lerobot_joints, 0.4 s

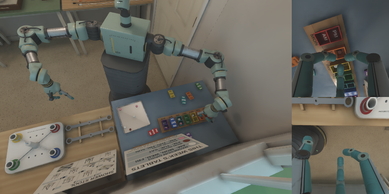R joints 96 65 -103 109 -120 99 -77, 443 -365 99, 0 0 -100, 1 -100 0, 62, tips 0 -85 146, 13 8 147, -14 8 147. L joints 73 92 -85 81 -115 93 4, 326 661 62, 0 0 -100, 74 67 0, 24, tips 0 20 133, 17 -10 132, -17 -10 132. Torso joints 317. Base. Camera 759 252 959, -47 -4 -88, -22 97 7
{"right_j1.pos": 96.4, "right_j2.pos": 64.9, "right_j3.pos": -103.2, "right_j4.pos": 109.0, "right_j5.pos": -119.9, "right_j6.pos": 98.7, "right_j7.pos": -77.0, "right_grip.pos": 44, "right_thumb_x.pos": 0.0, "right_thumb_y.pos": -85.3, "right_thumb_z.pos": 146.4, "right_index_x.pos": 13.5, "right_index_y.pos": 7.9, "right_index_z.pos": 146.8, "right_middle_x.pos": -13.7, "right_middle_y.pos": 8.1, "right_middle_z.pos": 146.6, "left_j1.pos": 72.5, "left_j2.pos": 91.5, "left_j3.pos": -84.9, "left_j4.pos": 81.4, "left_j5.pos": -115.4, "left_j6.pos": 92.8, "left_j7.pos": 4.2, "left_grip.pos": 17, "left_thumb_x.pos": 0.0, "left_thumb_y.pos": 20.2, "left_thumb_z.pos": 132.7, "left_index_x.pos": 17.3, "left_index_y.pos": -9.5, "left_index_z.pos": 131.9, "left_middle_x.pos": -17.4, "left_middle_y.pos": -10.0, "left_middle_z.pos": 132.4, "t1.pos": 316.9, "forward.pos": 0.0, "left.pos": 0.0, "turn_left.pos": 0.0}

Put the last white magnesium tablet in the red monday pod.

{"right_j1.pos": 96.4, "right_j2.pos": 64.9, "right_j3.pos": -103.2, "right_j4.pos": 109.0, "right_j5.pos": -119.9, "right_j6.pos": 98.7, "right_j7.pos": -77.1, "right_grip.pos": 43, "right_thumb_x.pos": 0.0, "right_thumb_y.pos": -84.6, "right_thumb_z.pos": 146.4, "right_index_x.pos": 13.3, "right_index_y.pos": 7.7, "right_index_z.pos": 146.7, "right_middle_x.pos": -13.7, "right_middle_y.pos": 8.0, "right_middle_z.pos": 146.6, "left_j1.pos": 72.0, "left_j2.pos": 91.0, "left_j3.pos": -83.8, "left_j4.pos": 94.7, "left_j5.pos": -118.6, "left_j6.pos": 93.4, "left_j7.pos": 19.8, "left_grip.pos": 17, "left_thumb_x.pos": 0.0, "left_thumb_y.pos": 19.9, "left_thumb_z.pos": 132.1, "left_index_x.pos": 17.5, "left_index_y.pos": -9.8, "left_index_z.pos": 132.1, "left_middle_x.pos": -17.6, "left_middle_y.pos": -10.3, "left_middle_z.pos": 132.5, "t1.pos": 316.9, "forward.pos": 0.1, "left.pos": 0.0, "turn_left.pos": 0.0}
